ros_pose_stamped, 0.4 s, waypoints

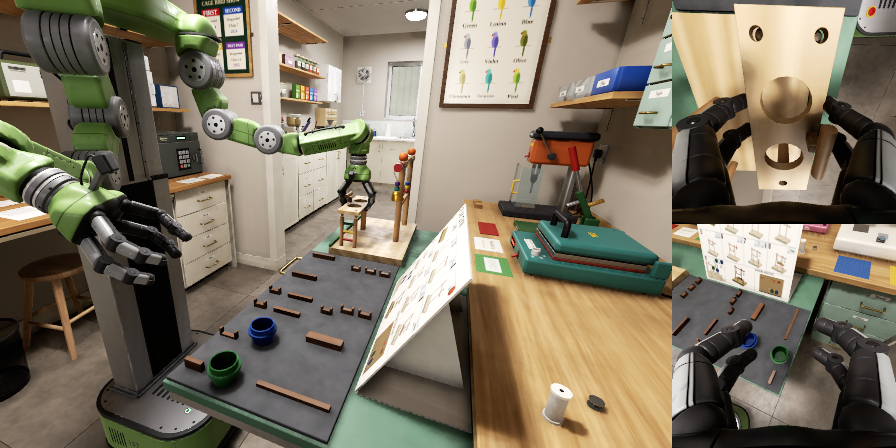R 472 -398 263, 77 28 -57, 35 -94 0, 66, tips 18 -41 146, 18 41 147, -18 41 147, -18 -41 147. L 585 339 163, 0 1 -100, -100 5 0, 72, tips 18 46 147, 18 -43 146, -18 -43 147, -18 45 146. Base. Camera 838 -716 462, -28 90 -33, 95 31 3
right_pose: {position: {x: 0.4723, y: -0.3976, z: 0.2633}, orientation: {x: -0.873, y: -0.155, z: -0.455, w: 0.082}}
right_gripper: {position: 0.0657}
right_thumb: {thumb_x: 0.0182, thumb_y: -0.0409, thumb_z: 0.1465}
right_index: {index_x: 0.0184, index_y: 0.0408, index_z: 0.1468}
right_middle: {middle_x: -0.0184, middle_y: 0.0407, middle_z: 0.1466}
right_ring: {ring_x: -0.0184, ring_y: -0.0406, ring_z: 0.1467}
left_pose: {position: {x: 0.5855, y: 0.3387, z: 0.1632}, orientation: {x: -0.689, y: 0.725, z: 0.002, w: 0.004}}
left_gripper: {position: 0.0722}
left_thumb: {thumb_x: 0.0184, thumb_y: 0.0457, thumb_z: 0.1466}
left_index: {index_x: 0.0184, index_y: -0.0425, index_z: 0.1464}
left_middle: {middle_x: -0.0184, middle_y: -0.0426, middle_z: 0.1466}
left_ring: {ring_x: -0.0184, ring_y: 0.0454, ring_z: 0.1464}
base: {forward: 0.0000, left: 0.0000, turn_left: 0.000}

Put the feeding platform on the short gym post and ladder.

right_pose: {position: {x: 0.4721, y: -0.3976, z: 0.2634}, orientation: {x: -0.873, y: -0.155, z: -0.455, w: 0.082}}
right_gripper: {position: 0.0655}
right_thumb: {thumb_x: 0.0182, thumb_y: -0.0411, thumb_z: 0.1465}
right_index: {index_x: 0.0184, index_y: 0.0407, index_z: 0.1468}
right_middle: {middle_x: -0.0184, middle_y: 0.0414, middle_z: 0.1466}
right_ring: {ring_x: -0.0184, ring_y: -0.0413, ring_z: 0.1467}
left_pose: {position: {x: 0.5851, y: 0.3383, z: 0.1532}, orientation: {x: -0.689, y: 0.725, z: 0.002, w: 0.005}}
left_gripper: {position: 0.0576}
left_thumb: {thumb_x: 0.0184, thumb_y: 0.0305, thumb_z: 0.1449}
left_index: {index_x: 0.0184, index_y: -0.0152, index_z: 0.1414}
left_middle: {middle_x: -0.0184, middle_y: -0.0149, middle_z: 0.1416}
left_ring: {ring_x: -0.0184, ring_y: 0.0155, ring_z: 0.1414}
base: {forward: 0.0001, left: 0.0002, turn_left: 0.000}
